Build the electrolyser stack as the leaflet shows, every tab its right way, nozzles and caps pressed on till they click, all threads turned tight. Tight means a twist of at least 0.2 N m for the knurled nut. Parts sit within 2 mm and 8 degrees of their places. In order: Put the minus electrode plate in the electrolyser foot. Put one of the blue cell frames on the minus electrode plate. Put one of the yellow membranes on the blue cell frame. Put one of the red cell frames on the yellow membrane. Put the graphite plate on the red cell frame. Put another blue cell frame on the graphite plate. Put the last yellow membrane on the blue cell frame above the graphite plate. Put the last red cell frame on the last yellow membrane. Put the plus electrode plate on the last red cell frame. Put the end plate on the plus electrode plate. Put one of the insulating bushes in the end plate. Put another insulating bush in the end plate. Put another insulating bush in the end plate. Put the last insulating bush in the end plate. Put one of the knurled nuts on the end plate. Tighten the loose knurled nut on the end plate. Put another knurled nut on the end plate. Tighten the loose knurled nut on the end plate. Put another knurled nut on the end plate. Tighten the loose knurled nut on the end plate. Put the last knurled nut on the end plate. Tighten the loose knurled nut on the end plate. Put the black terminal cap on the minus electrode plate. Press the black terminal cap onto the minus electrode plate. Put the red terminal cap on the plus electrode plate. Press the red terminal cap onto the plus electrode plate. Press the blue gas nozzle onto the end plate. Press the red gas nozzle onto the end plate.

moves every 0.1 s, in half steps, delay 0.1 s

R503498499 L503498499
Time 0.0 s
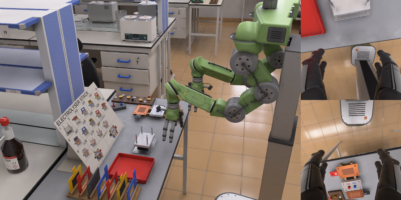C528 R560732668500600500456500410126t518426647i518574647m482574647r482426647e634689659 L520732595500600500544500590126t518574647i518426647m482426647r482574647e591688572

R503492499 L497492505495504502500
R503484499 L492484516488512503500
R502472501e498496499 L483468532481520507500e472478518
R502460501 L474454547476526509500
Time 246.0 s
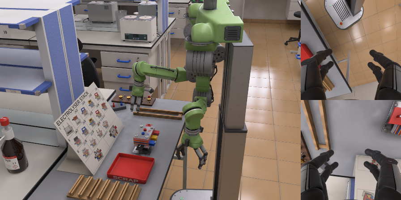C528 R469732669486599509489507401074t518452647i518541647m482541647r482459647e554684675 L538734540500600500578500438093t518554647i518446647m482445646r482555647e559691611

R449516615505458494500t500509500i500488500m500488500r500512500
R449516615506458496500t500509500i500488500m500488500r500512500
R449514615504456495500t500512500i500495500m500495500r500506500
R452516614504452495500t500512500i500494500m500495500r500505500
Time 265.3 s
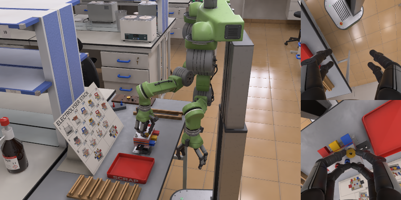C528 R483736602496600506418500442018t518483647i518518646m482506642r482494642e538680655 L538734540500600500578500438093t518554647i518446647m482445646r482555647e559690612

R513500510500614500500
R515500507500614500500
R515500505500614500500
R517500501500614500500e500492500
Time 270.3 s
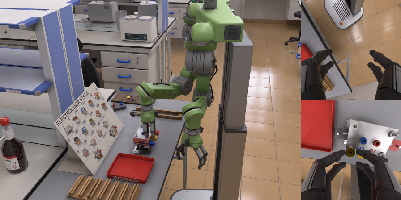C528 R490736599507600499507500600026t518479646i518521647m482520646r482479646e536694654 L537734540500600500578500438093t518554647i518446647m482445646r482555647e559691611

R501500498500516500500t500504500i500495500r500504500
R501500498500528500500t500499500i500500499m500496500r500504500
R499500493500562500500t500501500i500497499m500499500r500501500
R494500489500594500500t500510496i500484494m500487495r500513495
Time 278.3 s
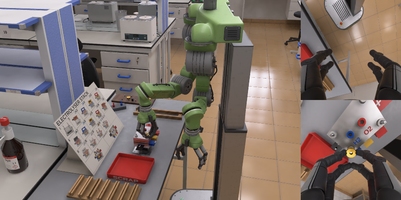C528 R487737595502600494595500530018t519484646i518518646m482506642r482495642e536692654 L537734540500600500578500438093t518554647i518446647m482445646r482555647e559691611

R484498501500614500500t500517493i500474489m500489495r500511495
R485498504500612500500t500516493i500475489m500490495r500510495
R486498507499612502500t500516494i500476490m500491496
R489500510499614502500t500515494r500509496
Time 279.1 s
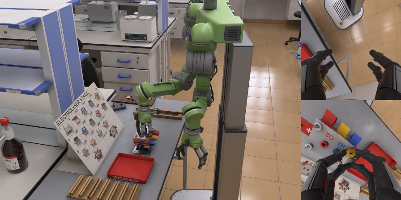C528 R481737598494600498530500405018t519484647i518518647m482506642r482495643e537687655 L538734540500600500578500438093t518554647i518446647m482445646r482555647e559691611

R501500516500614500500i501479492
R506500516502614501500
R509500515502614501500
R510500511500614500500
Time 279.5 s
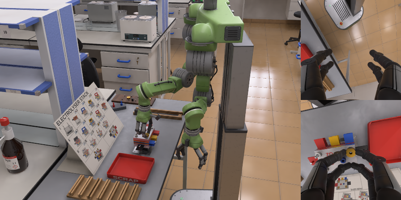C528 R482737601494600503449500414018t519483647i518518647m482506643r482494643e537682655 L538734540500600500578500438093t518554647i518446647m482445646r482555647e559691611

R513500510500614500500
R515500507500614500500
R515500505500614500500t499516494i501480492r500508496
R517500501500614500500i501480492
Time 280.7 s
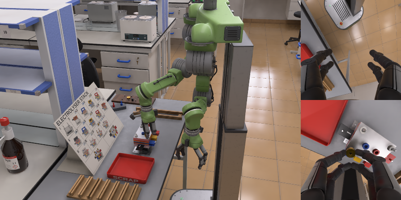C528 R490737600507600502477500597018t518483647i518517647m482506643r482495643e538668655 L537734540500600500578500438093t518554647i518446647m482445646r482555647e559691611

R502500501500500500500t501512496i501485494m500498499r500502499
Rt501510496i501487495m500499500r500501500
Rt500506498i501492498m500501501r500499501
Rt500502499i500497499m500500501r500500501
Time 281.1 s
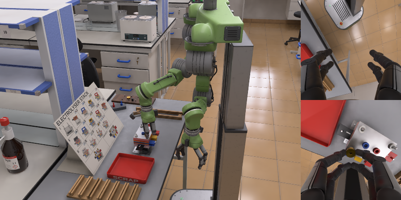C528 R490737600507600502479500598020t518482647i518518647m482508644r482493644e538669655 L537734540500600500578500438093t518554647i518446647m482445646r482555647e559691611

Rt499500500i500501500m500500499r500500499
Rt500499500m500500499r500500499
Rt500498500i500501500m500501499r500499499
Rt500498500i500502500m500503500r500497500
Rt500497500i500503500m500504500r500497500
Rr500496501
Rt500499500i500500499m500507502r500492502
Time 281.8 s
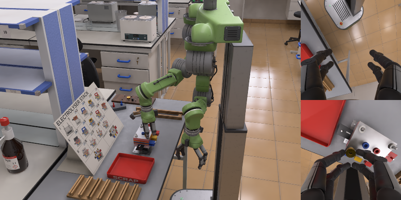C528 R490737600507600502479500598026t518479647i518521647m482510643r482491643e538669655 L537734540500600500578500438093t518554647i518446647m482445646r482555647e559691611

Rm500508503r500491503
R501498503500496500500i500499500m500507503r500492503e500506500
R502498505500478500500t500501499m500505502r500495502e501520503 Le500500500
R498500508500454500500r500497501
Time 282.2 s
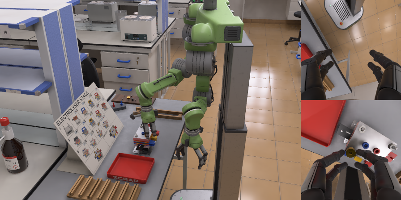C528 R490737600507600502476500597027t518478647i518521647m482518646r482482646e538670655 L537734540500600500578500438093t518554647i518446647m482445646r482555647e559691611

R492500507500422500500
R485498504500396500500
R486500502500384500500m500501500r500499500
R490500502500382500500
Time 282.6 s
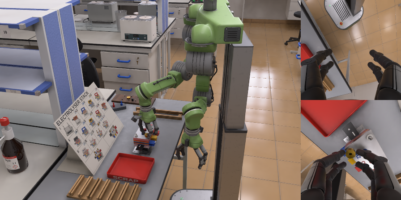C528 R488737601505600505431500573026t518479646i518521647m482520646r482480647e537673655 L537734540500600500578500438093t518554647i518446647m482445646r482555647e559691611

R492500503500384500500
R492498503500384500500
R493498501500382500500
R492500498500382500500
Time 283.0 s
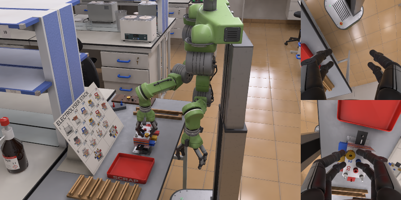C528 R485737601499600507401500485026t518479646i518521647m482521646r482479647e537678654 L537734540500600500578500438093t518554647i518446647m482445646r482555647e559691611

R493500497500382500500
R494500495500382500500
R496500494500382500500
R499498493500382500500
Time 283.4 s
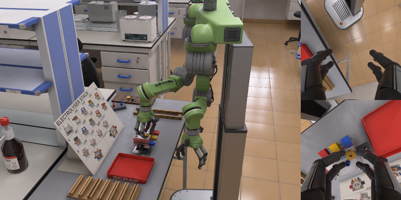C528 R484737600494600504439500421026t518479646i518521647m482521646r482479647e538681655 L537734540500600500578500438093t518554647i518446647m482445646r482555647e559691611

R502498492500382500500
R502500492500382500500
R503500493500382500500
R505500494500382500500
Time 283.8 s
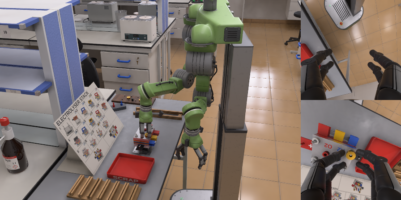C528 R483737598493600498532500405026t518479646i518521647m482521646r482479647e539686656 L537734540500600500578500438093t518554647i518446647m482445646r482555647e559691611

R507500494500382500500
R509498495500384500500
R508498497500384500500
R510500498500382500500
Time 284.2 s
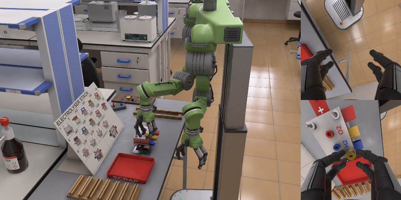C528 R485737597497600494588500453026t518479646i518521647m482521646r482479647e538688656 L537734540500600500578500438093t518554647i518446647m482445646r482555647e559691611

R511500501500382500500
R510500502500382500500
R509498504500382500500
R511498505500384500500
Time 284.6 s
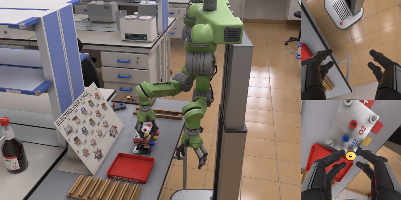C528 R487737597503600494593500537026t518479646i518521647m482521646r482479647e537690655 L537734540500600500578500438093t518554647i518446647m482445646r482555647e559691611

R515498507500384500500
R519498507500390500500
R514498504500430500500
R505500503500474500500
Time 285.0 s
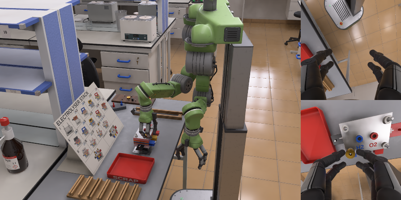C528 R489737598507600498534500594026t518479646i518521647m482521646r482479647e536692654 L537734540500600500578500438093t518554647i518446647m482445646r482555647e559691611

hold
hold
Rt500502500i500497500m500498500r500503500
R502498501500502500500t500504500i500494500m500496500r500505500
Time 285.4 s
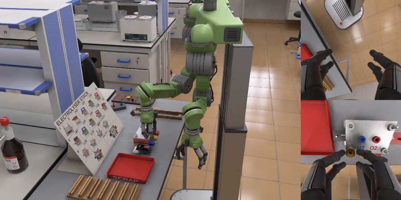C528 R490737598507600499523500597026t518479646i518521647m482521646r482479647e536692654 L537734540500600500578500438093t518554647i518446647m482445646r482555647e559691611

R503498499500504500500m500496500r500505500
Rt500499500i500497500m500496500r500505500
Ri500499499m500496500r500505500
Rm500496500
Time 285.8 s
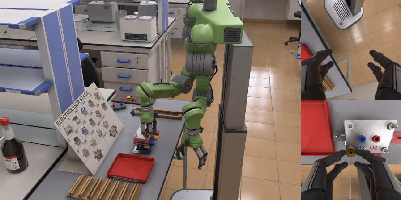C528 R490737598507600499525500597022t518480647i518519648m482517646r482485647e536692654 L537734540500600500578500438093t518554647i518446647m482445646r482555647e559691611

Rt500504499i500492497m500495498r500505498
Rt500514495i500478491m500483492r500517491
R500500500498502499500t500522490i500467483m500473485r500528484
R501498498498514499500t500524489i500464480m500473484r500527483
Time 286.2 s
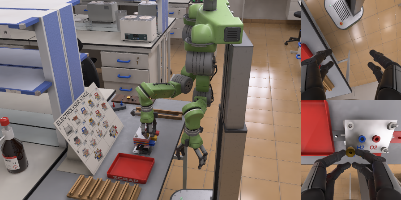C528 R490737598507600498525500597019t518482646i518517646m482507643r482495643e536692654 L537734540500600500578500438093t518554647i518446647m482445646r482555647e559691611

R500498496500528500500i500464480m500477486r500523486
R498498495499546502500
R497498492499560502500t501523489m500477487
R495498491500566500500
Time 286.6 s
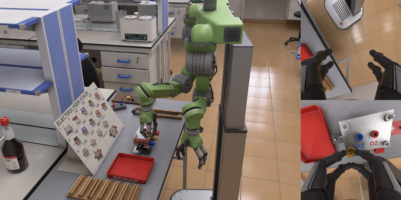C528 R490737597506600496549500587018t517483646i518516646m482506642r482496642e537691654 L537734540500600500578500438093t518554647i518446647m482445646r482555647e559691611

R494498493500568500500
R494498495500568500500
R492498494500568500500
R491498496500568500500
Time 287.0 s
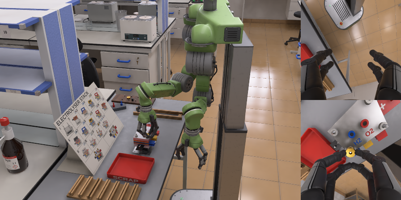C528 R488737595504600494584500554018t518483646i518516646m482506642r482496642e537690654 L537734540500600500578500438093t518554647i518446647m482445646r482555647e559691611

R492498498500568500500
R492498498500568500500
R489498499500568500500
R490498502500568500500
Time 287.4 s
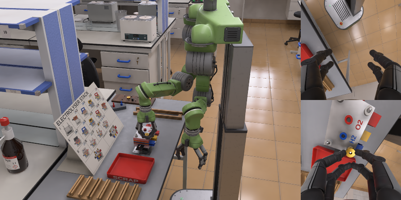C528 R486737594501600493600499507018t518483646i518516646m482506642r482496642e537688655 L537734540500600500578500438093t518554647i518446647m482445646r482555647e559691611

R490498502501570503500
R489498504502570501500
R501498498500494500500
R503500495
